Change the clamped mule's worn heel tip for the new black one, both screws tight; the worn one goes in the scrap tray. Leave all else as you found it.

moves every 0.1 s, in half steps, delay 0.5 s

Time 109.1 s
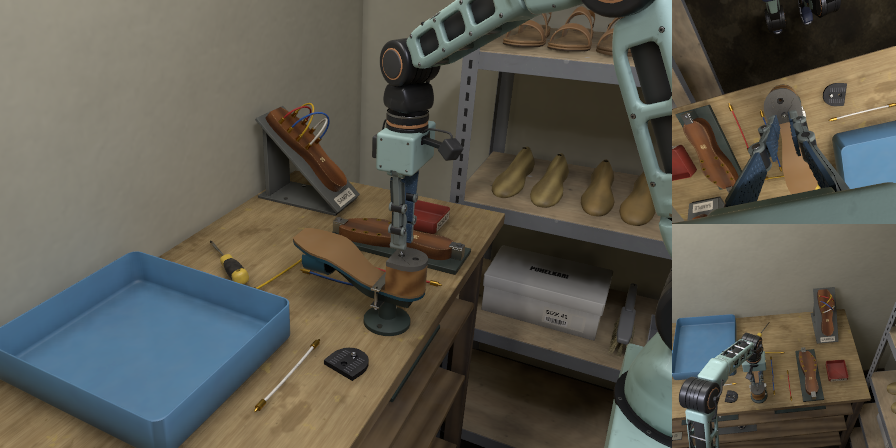C527 R527617475500600500454500411018e572508411

R500506500500500500483
hold
hold
hold
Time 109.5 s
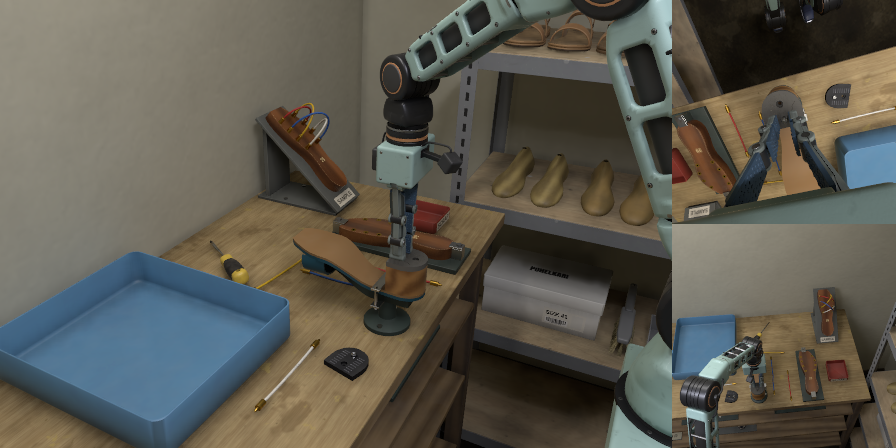C527 R527620475500600500454500411017e571509412

hold
hold
hold
hold
R500498500
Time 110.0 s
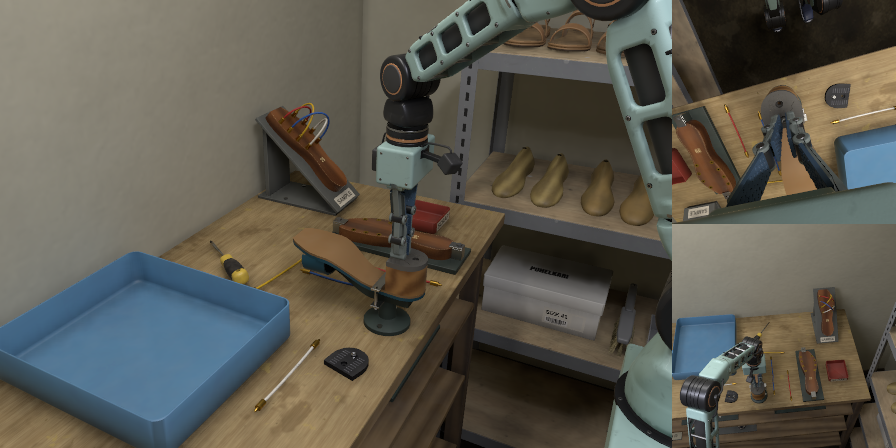C527 R527621475500600500454500411008e571509412

R500490500
R500478500
R500472500500498500500
R496474498500494500500
R492482492500486498500
